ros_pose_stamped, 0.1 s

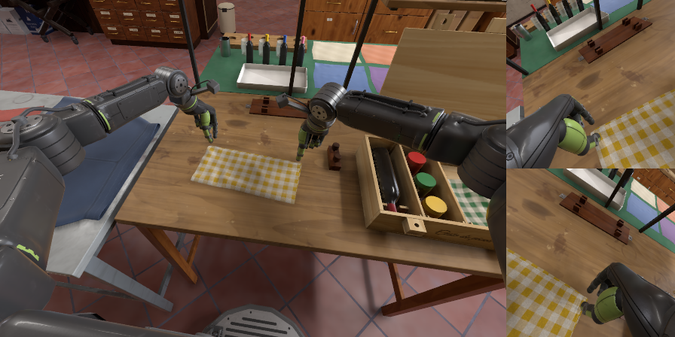R 584 -64 45, -28 13 -95, 95 -12 -30, 9, tips 15 30 125, 15 64 125, 7 43 74, -10 40 66, -22 39 59. L 621 220 46, -30 -20 -93, -95 10 29, 8, tips 15 -30 124, 16 -63 125, 6 -43 74, -10 -40 66, -21 -39 60. Base. Head 8 50. Camera 101 12 537, 63 9 -77, 14 -99 0
right_pose: {position: {x: 0.5838, y: -0.0636, z: 0.0449}, orientation: {x: -0.744, y: -0.649, z: 0.064, w: 0.144}}
right_gripper: {position: 0.0088}
right_thumb: {thumb_x: 0.0151, thumb_y: 0.0298, thumb_z: 0.1245}
right_index: {index_x: 0.0151, index_y: 0.0638, index_z: 0.1255}
right_middle: {middle_x: 0.0066, middle_y: 0.0435, middle_z: 0.0740}
right_ring: {ring_x: -0.0098, ring_y: 0.0401, ring_z: 0.0659}
right_little: {little_x: -0.0218, little_y: 0.0391, little_z: 0.0591}
left_pose: {position: {x: 0.6208, y: 0.2202, z: 0.0460}, orientation: {x: 0.669, y: -0.720, z: -0.029, w: 0.184}}
left_gripper: {position: 0.0080}
left_thumb: {thumb_x: 0.0151, thumb_y: -0.0303, thumb_z: 0.1243}
left_index: {index_x: 0.0155, index_y: -0.0633, index_z: 0.1254}
left_middle: {middle_x: 0.0058, middle_y: -0.0434, middle_z: 0.0741}
left_ring: {ring_x: -0.0096, ring_y: -0.0404, ring_z: 0.0660}
left_little: {little_x: -0.0212, little_y: -0.0393, little_z: 0.0595}
base: {forward: 0.0000, left: 0.0000, turn_left: 0.000}
head: {pan: 0.141, tilt: 0.873}

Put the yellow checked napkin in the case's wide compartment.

right_pose: {position: {x: 0.5881, y: -0.0634, z: 0.0589}, orientation: {x: -0.744, y: -0.649, z: 0.064, w: 0.144}}
right_gripper: {position: 0.0092}
right_thumb: {thumb_x: 0.0154, thumb_y: 0.0296, thumb_z: 0.1247}
right_index: {index_x: 0.0148, index_y: 0.0637, index_z: 0.1254}
right_middle: {middle_x: 0.0065, middle_y: 0.0436, middle_z: 0.0741}
right_ring: {ring_x: -0.0098, ring_y: 0.0401, ring_z: 0.0660}
right_little: {little_x: -0.0216, little_y: 0.0391, little_z: 0.0592}
left_pose: {position: {x: 0.6253, y: 0.2210, z: 0.0595}, orientation: {x: 0.669, y: -0.720, z: -0.029, w: 0.184}}
left_gripper: {position: 0.0077}
left_thumb: {thumb_x: 0.0155, thumb_y: -0.0302, thumb_z: 0.1244}
left_index: {index_x: 0.0153, index_y: -0.0631, index_z: 0.1253}
left_middle: {middle_x: 0.0057, middle_y: -0.0434, middle_z: 0.0742}
left_ring: {ring_x: -0.0096, ring_y: -0.0404, ring_z: 0.0661}
left_little: {little_x: -0.0210, little_y: -0.0394, little_z: 0.0595}
head: {pan: 0.142, tilt: 0.873}
